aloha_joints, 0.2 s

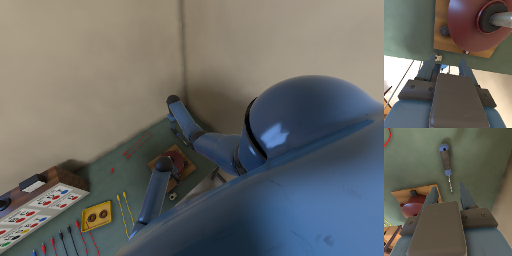R joints 12 31 57 0 -89 -13, 605 -324 151, 0 0 -100, 2 -100 0, 52. L joints -50 6 91 0 -97 51, 334 -86 131, 0 0 -100, 3 -100 0, 60. Torso joints 826. Base. Camera 85 -44 960, 44 -35 -83, -62 -78 0
[-0.873, 0.107, 1.584, -0.004, -1.691, 0.898, 0.64, 0.206, 0.547, 0.999, 0.004, -1.548, -0.228, 0.56, 0.826, 0.000, 0.000, 0.000]

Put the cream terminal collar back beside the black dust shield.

[-0.914, -0.012, 1.622, -0.002, -1.611, 0.940, 0.64, 0.206, 0.546, 1.000, 0.003, -1.547, -0.228, 0.56, 0.826, 0.000, 0.000, 0.000]
